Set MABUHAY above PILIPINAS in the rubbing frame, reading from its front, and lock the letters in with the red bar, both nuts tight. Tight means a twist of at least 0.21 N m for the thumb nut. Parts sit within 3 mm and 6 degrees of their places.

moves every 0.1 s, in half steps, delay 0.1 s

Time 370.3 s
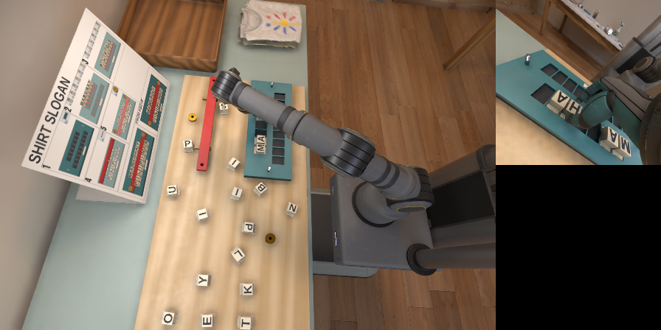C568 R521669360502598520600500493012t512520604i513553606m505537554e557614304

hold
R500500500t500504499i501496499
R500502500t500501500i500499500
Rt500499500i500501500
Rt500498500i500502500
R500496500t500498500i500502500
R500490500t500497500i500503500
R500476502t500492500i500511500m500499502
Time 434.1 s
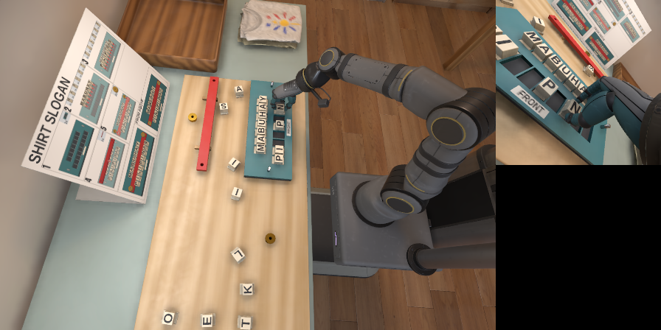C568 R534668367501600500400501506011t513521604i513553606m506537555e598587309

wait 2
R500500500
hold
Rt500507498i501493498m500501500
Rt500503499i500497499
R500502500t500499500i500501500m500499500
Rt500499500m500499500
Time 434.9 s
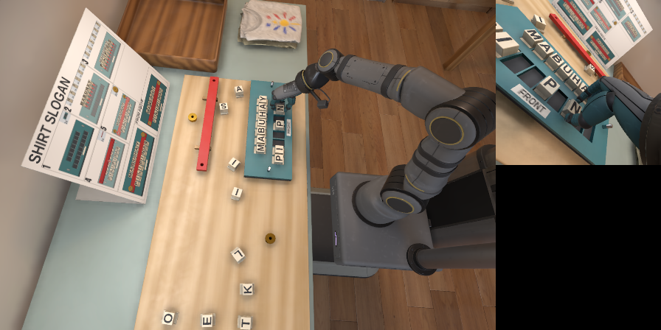C568 R535669367500600500400501506013t513520604i513554606m506537555e598588309

Rt500498500i500502500
R498498500t500498500i500502500
R498494500t500496500i500504500
R498480500t500491500i500511500m500500504
R500466500t500493500m499500505
R497452490500494500500t500497500m499500505
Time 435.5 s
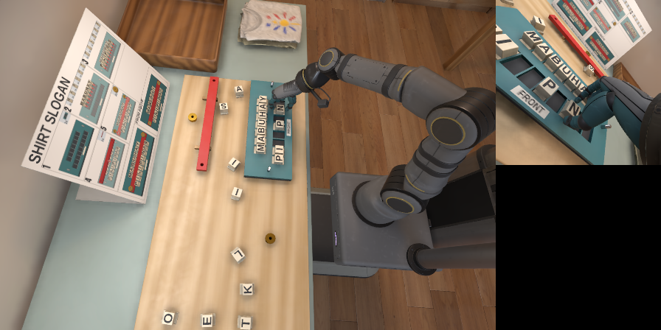C568 R534666367501600500400501506025t513513604i513564606m506536558e599587308

R491442473500484500500m500500504
R482438446500468500500
R473438418500452500500m500500502
R464454391500434500500
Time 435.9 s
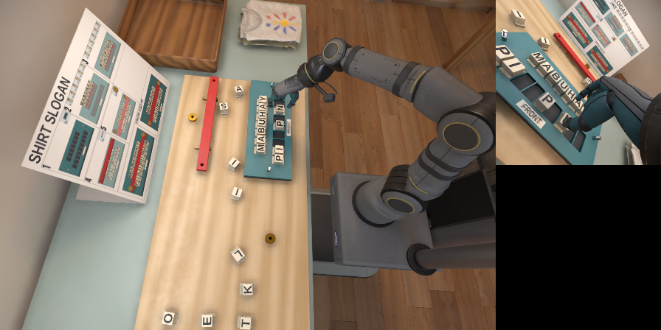C568 R533657361500600500400500494026t513513604i513566606m506536561e602586306

R458476368500420500500
R454494354500410500500
R453500348498408500500
R453500346498406500500
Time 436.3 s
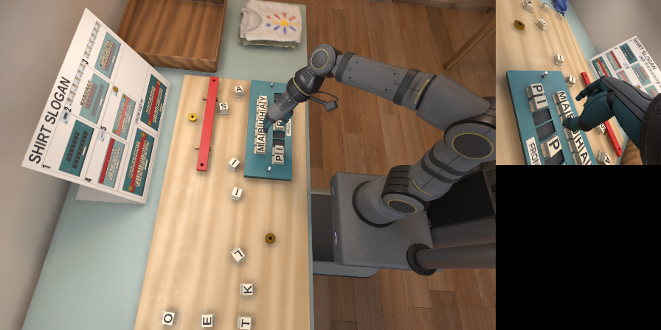C568 R526653337500600501415501447026t513513604i513567606m505536562e603586303

R451500346498406500500
R451508346498406500500
R451516346498408500500
R453524348498408500500e426524506
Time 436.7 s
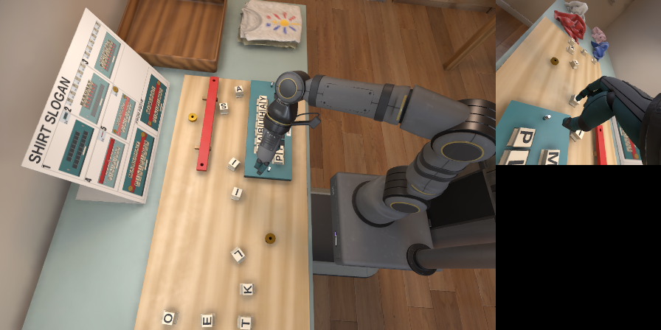C568 R517654306500600501464501407026t513513604i513567606m505536562e593588302

R453526348498408500500
R454528350498410500500
R453530348498410500500
R457532360498416500500
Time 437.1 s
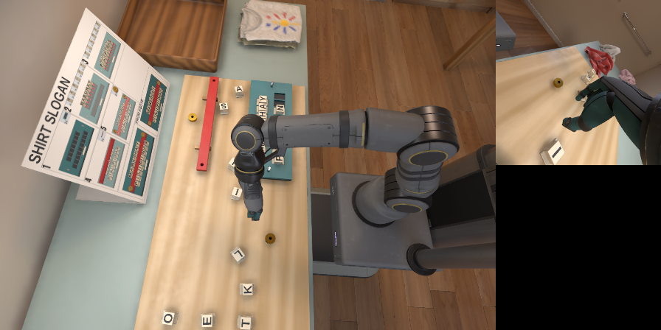C568 R509659278500600500521500402026t513513604i513567606m505536562e577595301

R460532376498426500500
R470530405498442500500
R478528430498458502500
R488522459500476502500
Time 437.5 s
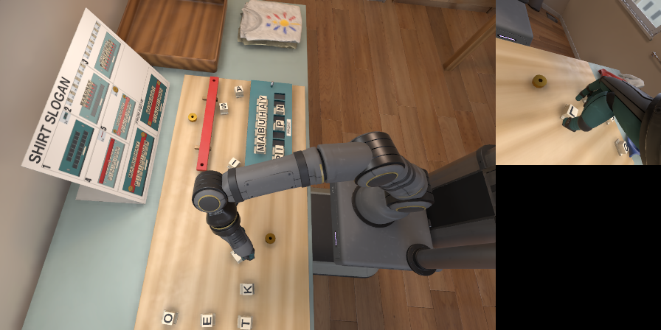C568 R504664260501600500555499417026t513513604i513567606m505536562e564605296

hold
hold
hold
hold
R500514502t500501500i500499500
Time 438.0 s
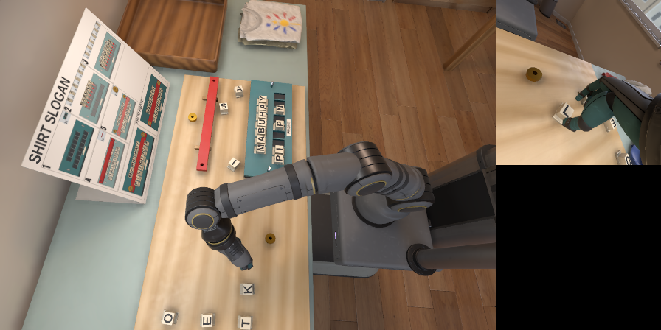C568 R503666257500600500561500421026t513513604i513567606m505536562e560609293

R500530500t500505500i500495500
R500534500
R500526502t500505500i500494500
R500512502t500504500i500494500
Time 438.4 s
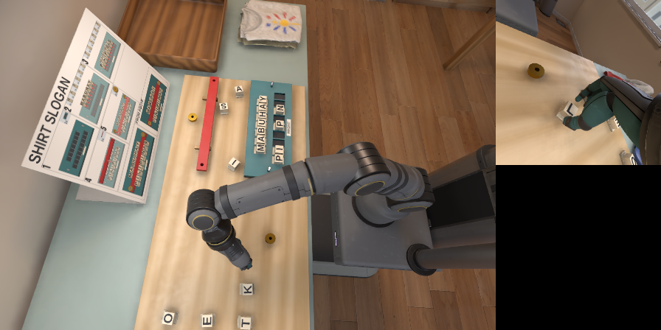C568 R503671256500600500561500421020t513516604i513563606m505536562e559610293

Rt500504500i500494500
Rt500504500i500494500
Rt500504500i500494500
Rt500504500i500494500
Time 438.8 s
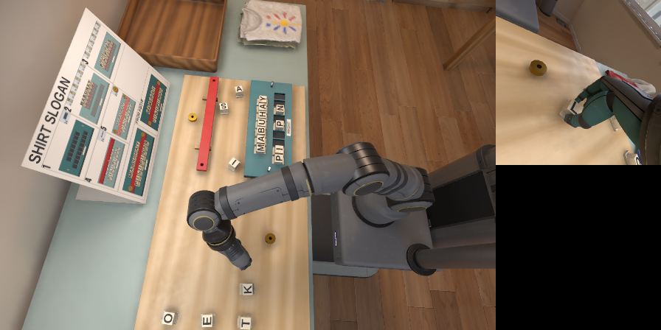C568 R503672256500600500561500421014t513520604i513557606m505536562e559610293

Rt500501500i500497499
R500494502t500506499i501493498m500500499
R500486502t500507498i501493497m500500497
R500468502t500509498i501492498
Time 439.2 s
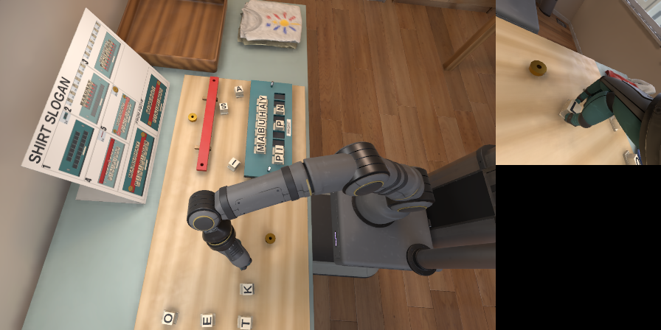C568 R503671257500600500561500421011t513521605i513554605m505536561e559610293

R500454504t501509498m500500497
R503442514498510500500t501508498m500500497
R511436529498524500500
R520432554500544500500
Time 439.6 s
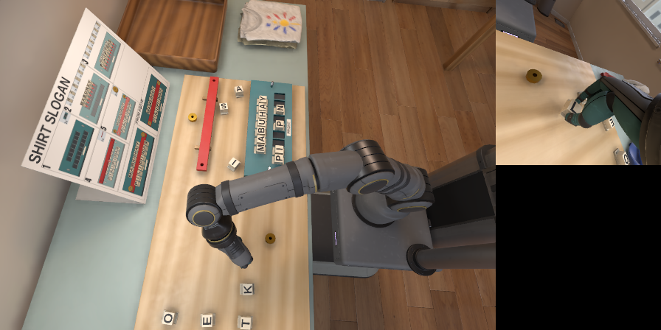C568 R504662259500600500556500417011t513522604i513554606m505536557e562606295

R530436577500562500500m500500498
R539456602500580498500
R547478618500594498500
R550494627500602498500m500501498
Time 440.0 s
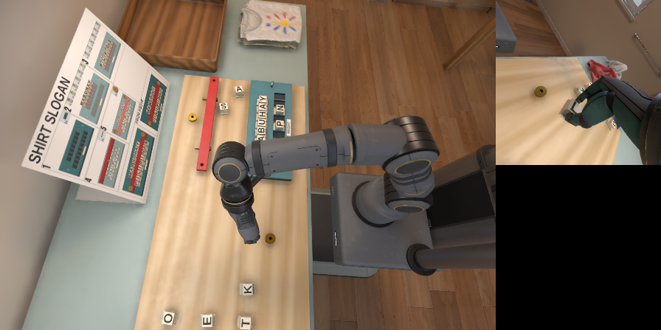C568 R510653275500600500514500401011t513522604i513554606m505536556e580593301

R550498627500604500500
R550500629500604500500
R550500629500604498500
R550500629500604498500
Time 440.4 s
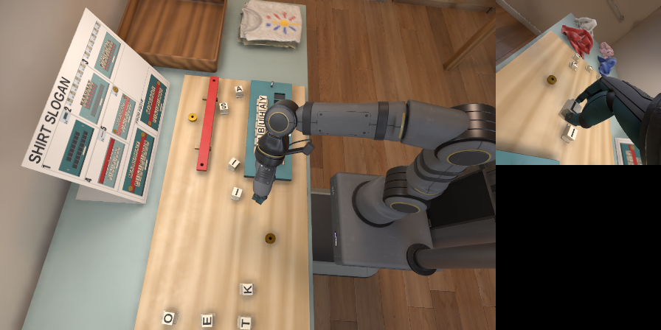C568 R518653298500600499451499413011t513522604i513554606m505537554e600586300

R548502628502604498500
R548510628502604498500
R548520626502602500500
R545528616500594500500
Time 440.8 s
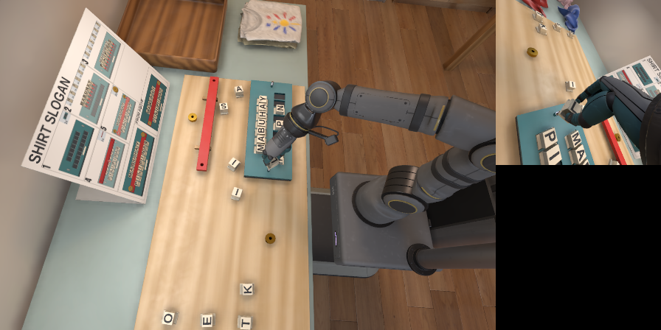C568 R527655321500600499408500461011t513522604i513554606m505537554e613585295

R537530599502580500500
R528530575502562498500
R518528552502542498500
R509520529502524498500
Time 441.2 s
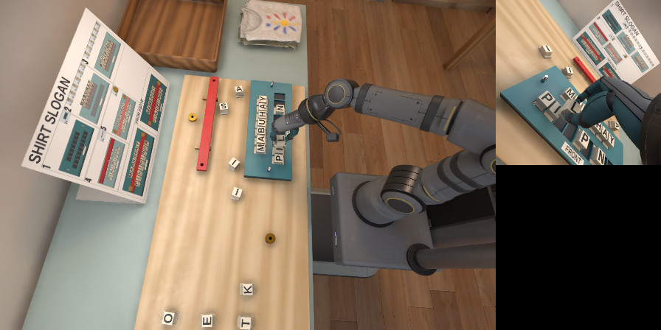C568 R532660336500600499400500503011t513522604i513554606m505537554e616585294

hold
hold
hold
hold
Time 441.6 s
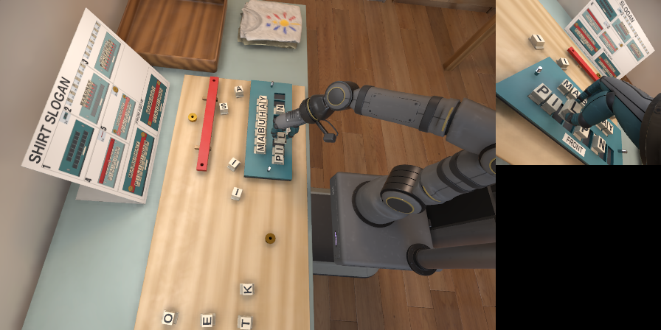C568 R533661338500600500400500507011t513522604i513554606m505537554e615585294

hold
R498502500
R498506502
R496510502
R498512502
R498514500
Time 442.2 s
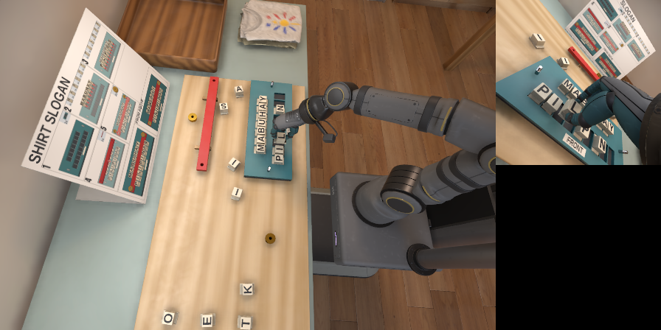C568 R533662338500600500400500507011t513522604i513554606m505537554e615585294

R500514500500500502500
R498514500
R498512500
R498512502
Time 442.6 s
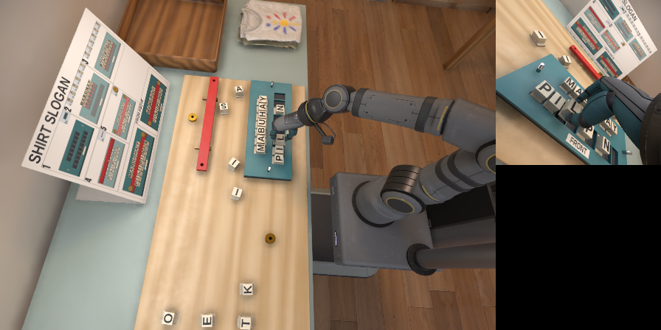C568 R533665338500600500400500507011t513522604i513554606m505537554e614585295

R500514502
R500514502
R500514500
R498512500
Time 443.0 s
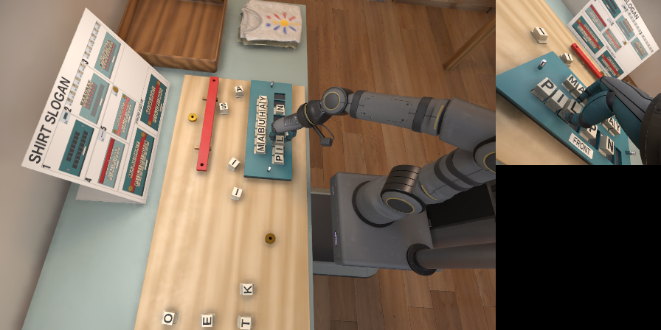C568 R533667338500600500400500507011t513522604i513554606m505537554e613585296

R498510500
hold
hold
hold
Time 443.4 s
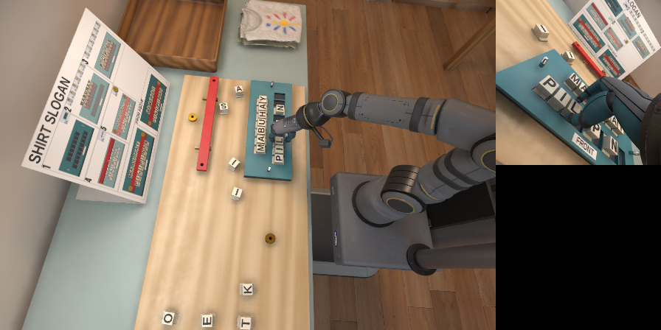C568 R533669338499600500400499507012t513522604i513554606m505537554e612585296

R500502500t500505499i501495499
Rt500501500i500499500
Rt500499500i500501500
Rt500498500i500501500
R498498500t500498500i500502500
R498492500t500497500i500502500
R498476500t500494500i500508500m500500502
R498462500498498500500t500492500i500510499m500498503
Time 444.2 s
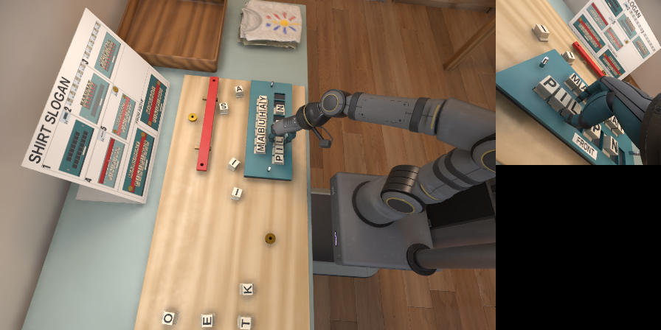C568 R532668338500600500400500507016t512518604i513557606m505537554e613585296

R491448491500488500500t500495500m500499506
R479442476500476500500m500500505
R461448456500456500500m500501505
R447462435500438500500
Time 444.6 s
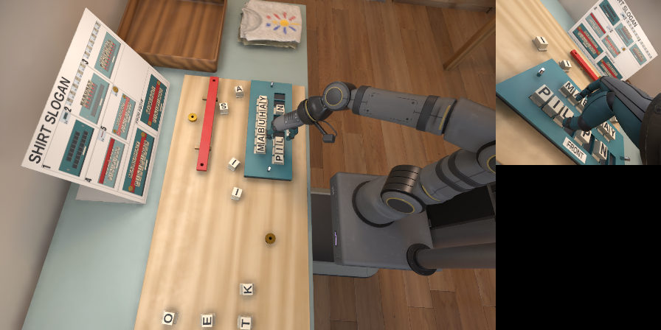C568 R530659335499600500400499498026t512513604i513566605m505536560e614585295

R430488415500418500500
R419508400500404500500
R412524393498396500500
R412528393498396500500
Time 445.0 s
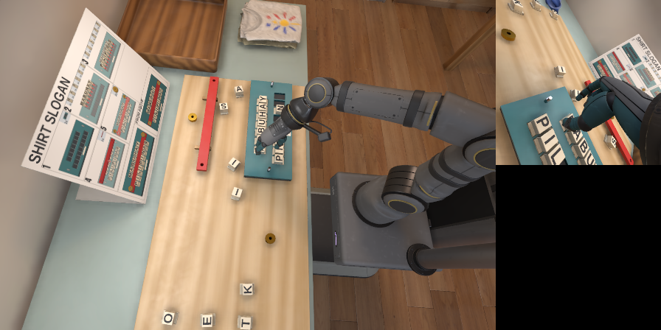C568 R518657320500600500414500449027t512512604i513566605m505537562e602586301

R421532402498404500500
R432530415498418500500
R449532437498438502500
R463528456500456502500
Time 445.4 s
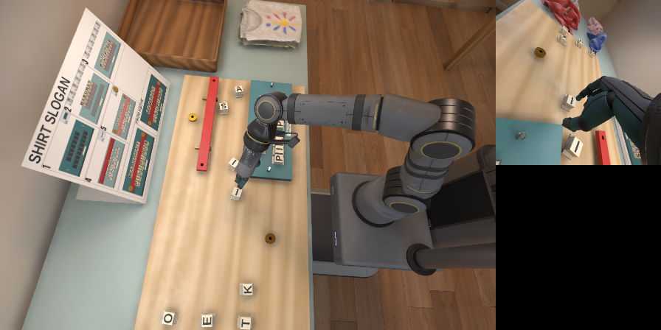C568 R506662304501600500451500413027t512512604i513566605m505537562e586590305

R481520476500476502500
hold
hold
hold
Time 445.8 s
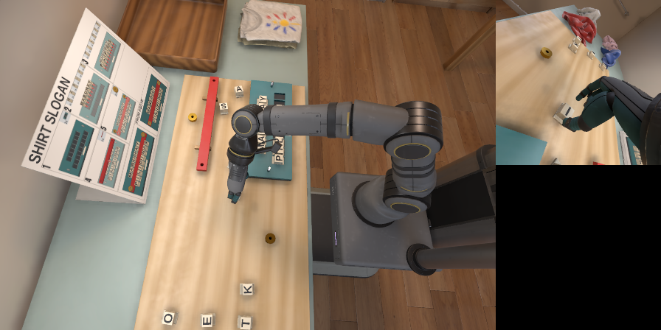C568 R502666298500600500470500405027t512512604i513566605m505537562e579594306

hold
R498516502t500505500i500495500
R496530500
R498534500t500505500
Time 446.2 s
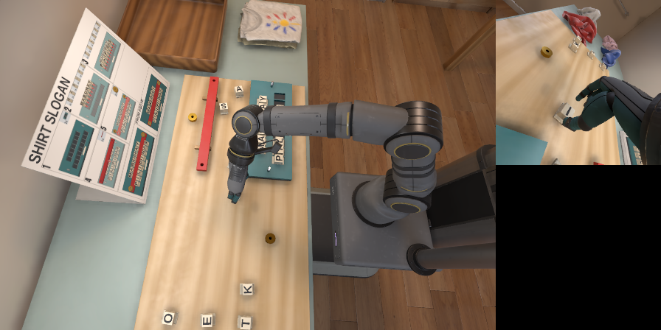C568 R502667298500600500470500405024t512514604i513564605m505537562e579594306

R498526500t500504500i500496500
R500514502t500504500i500496500
Rt500504500i500496500
Rt500504500i500496500
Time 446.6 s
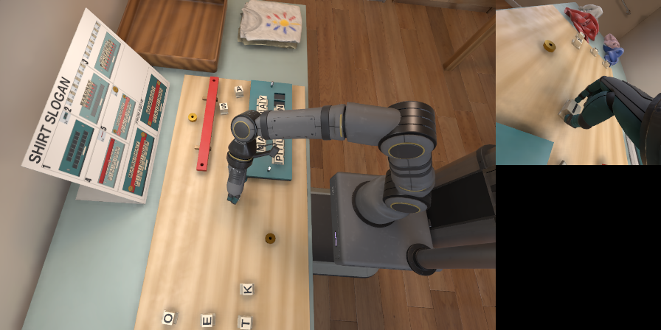C568 R501672298500600500470500405015t513520605i513559605m505537562e577596307

Rt500504500i500496500
Rt500504500i500496500
R500498500t500499500i500498500
R500494500t500503499i500497499
R500486500t501507498i501494498m500500497
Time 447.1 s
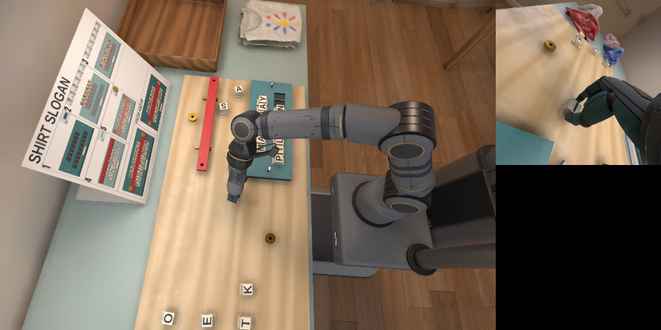C568 R501672298500600500470500405012t513522605i513556605m505537562e577596307

R500470500
R502454504500502500500
R510440515500510500500m500500497
R519436530500524498500
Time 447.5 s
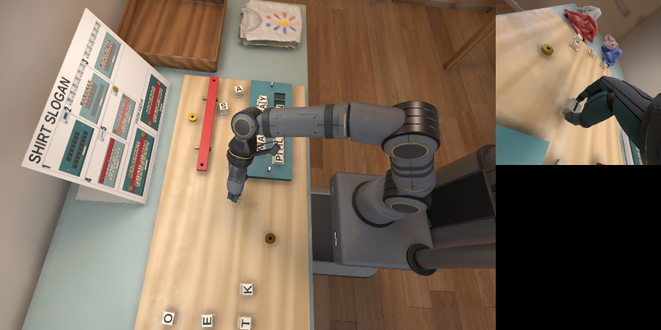C568 R502666298500600500469500405011t513523604i513556605m505537559e580594306

R538436554500544498500i501494499m500500497
R555446577500562500500
R571464603500582500500t500506499m500500498
R581484618500596500500
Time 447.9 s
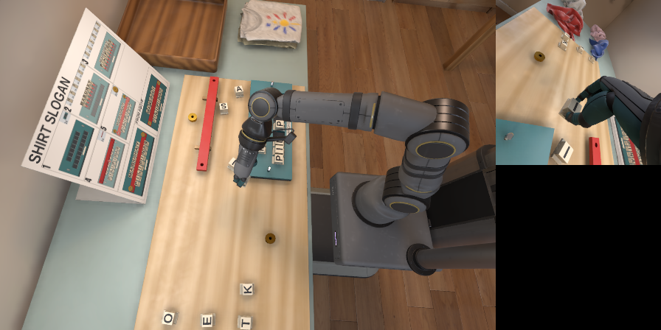C568 R509655309500600500443500418011t513523604i513556605m506537556e594588304

R588502627500604498500
R588512627500604498500
R581520616500594498500
R569526601500582500500
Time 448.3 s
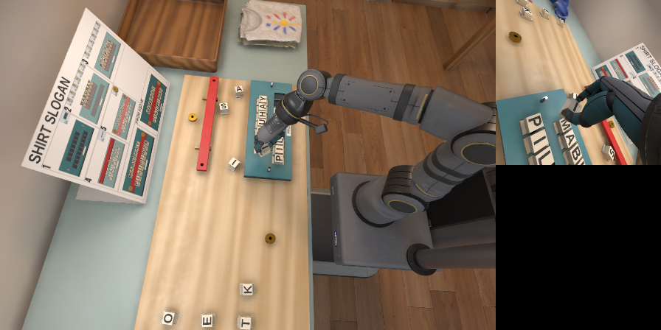C568 R522655328500600499408500460011t513523604i513556605m506537555e606585300

R553530577502562500500
R538530554502544498500
R519520530502524498500
hold
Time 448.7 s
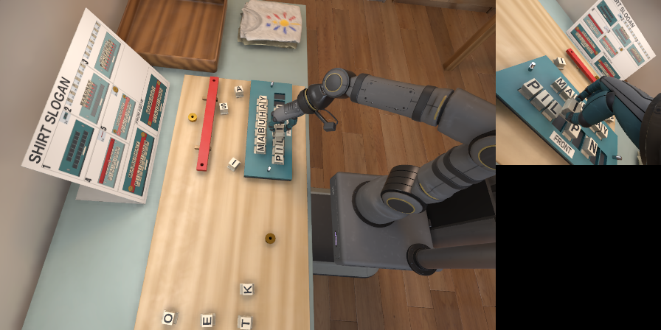C568 R533661344500600499400500505011t513523604i513556605m506537555e612585297

hold
hold
R498500500500500500500
R500504500498502500500
R500508502498504502500
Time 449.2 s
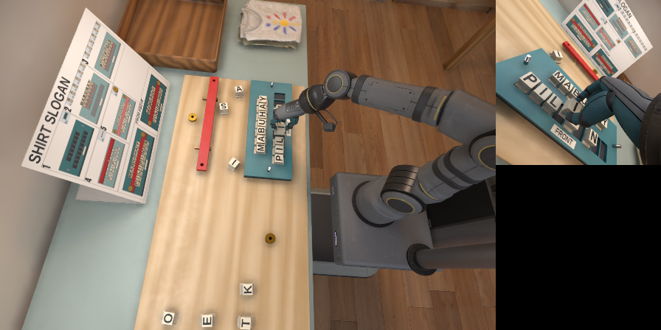C568 R533661345500600500400500507011t513523604i513556605m506537555e612585297

R500512502
R500512502
R500514502
R500514502
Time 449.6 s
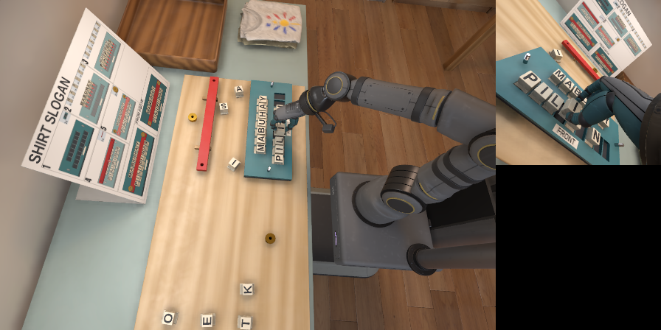C568 R533663346499600499400499509011t513523604i513556605m506537555e612585297

R498514500
R498512500
R500514500
R500514500
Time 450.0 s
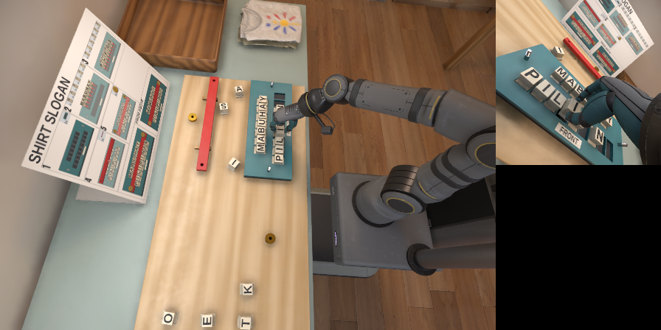C568 R533666346499600499400499509011t513523604i513556605m506537555e611585298

R498514500
R498512500
R498512500
Rt501506499m500500499
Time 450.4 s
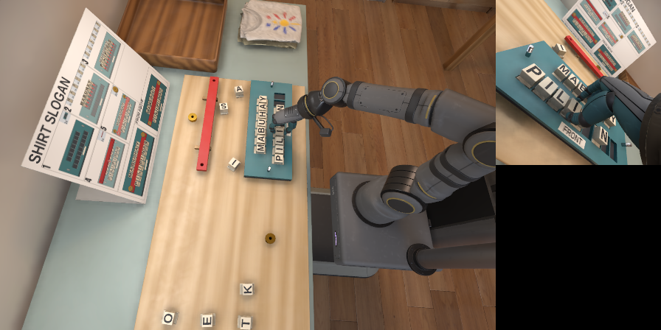C568 R533668346499600499400499509011t513523604i513556605m506537555e610585299

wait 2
R500502500t501504499i500497499
Rt500501500i500499500
Rt500499500i500501500m500500501
Rt500498500i500501500
R498498502t500497500i500502500
R498492502t500497500i500503500
